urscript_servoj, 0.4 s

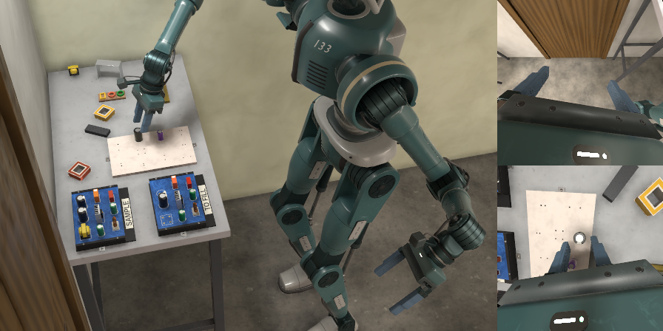R joints 74 55 -100 97 -118 53 44, 516 -274 889, 34 6 -94, 16 -99 0, 39. L joints -35 16 84 117 -96 90 -66, 174 559 1016, 75 -3 -66, -24 -94 -23, 110. Torso joints 478. Base. Camera 760 1230 2300, -25 -64 -73, -93 36 0
servoj([1.2922, 0.9568, -1.7425, 1.6972, -2.0549, 0.9239, 0.7635]) # right
rq_move(164) # right
servoj([-0.6066, 0.2799, 1.4687, 2.0500, -1.6818, 1.5760, -1.1448]) # left
rq_move(0) # left
set_torso([0.478])
set_base([0.000, 0.000, 0.0000])

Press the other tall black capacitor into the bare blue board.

servoj([1.2566, 0.9178, -1.7409, 1.6431, -2.0905, 0.8981, 0.8123]) # right
set_base([0.000, 0.000, 0.0003])
